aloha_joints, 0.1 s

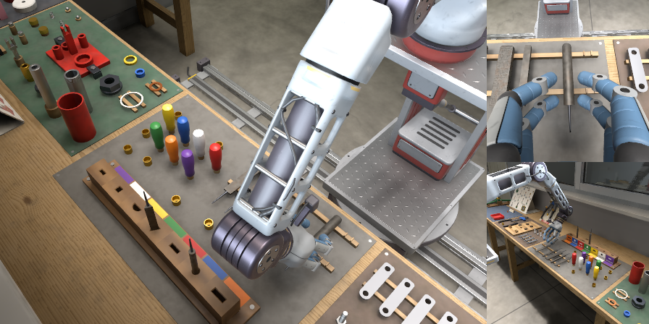R joints -7 70 72 5 79 -85, 720 85 59, -64 0 -77, 0 100 0, 27, tips 18 -21 147, 18 21 147, -18 21 147, -18 -21 146. Torso joints 532. Camera 1085 286 786, -44 -45 -78, -72 69 0
[-0.125, 1.215, 1.249, 0.083, 1.374, -1.489, 0.21, 0.018, -0.021, 0.147, 0.018, 0.021, 0.147, -0.018, 0.021, 0.147, -0.018, -0.021, 0.146, 0.532]

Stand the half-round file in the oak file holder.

[-0.126, 1.225, 1.240, 0.084, 1.372, -1.488, 0.21, 0.018, -0.021, 0.147, 0.018, 0.021, 0.147, -0.018, 0.021, 0.147, -0.018, -0.020, 0.146, 0.532]
